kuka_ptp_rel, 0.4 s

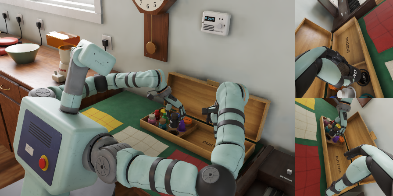R joints 5 102 43 108 146 -88 9, 480 -350 202, 0 0 -100, 70 72 0, 81, tips 13 -10 103, 18 89 104, 3 90 105. L joints 105 30 -58 85 100 -82 37, 579 -109 99, -1 1 -100, -45 89 1, 29, tips 13 -19 104, 18 -60 105, 3 -61 105. Torso joints 80. Base. Camera -282 -744 733, 66 61 -45, 68 -73 0

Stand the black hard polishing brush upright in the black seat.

R: PTP_REL {A1 0.00, A2 -0.12, A3 0.04, A4 0.00, A5 0.00, A6 -0.09, A7 0.00}
L: PTP_REL {A1 -2.95, A2 -0.83, A3 -0.97, A4 0.38, A5 -3.89, A6 2.67, A7 -0.82}
L: GRIP(14.3)
L: SET_thumb({thumb_x -1.0, thumb_y 0.3, thumb_z -0.6})
